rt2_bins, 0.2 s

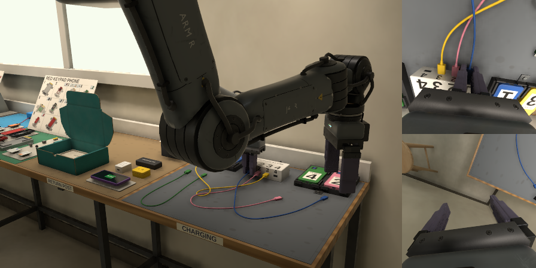R 385 75 214, 0 0 -100, 0 100 0, 94. L 247 571 27, 0 1 -100, -84 54 0, 15. Base. Camera 137 -655 526, -4 96 -29, 100 4 -3

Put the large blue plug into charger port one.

0 128 128 128 128 128 128 0 128 128 128 128 128 128 174 128 128 128
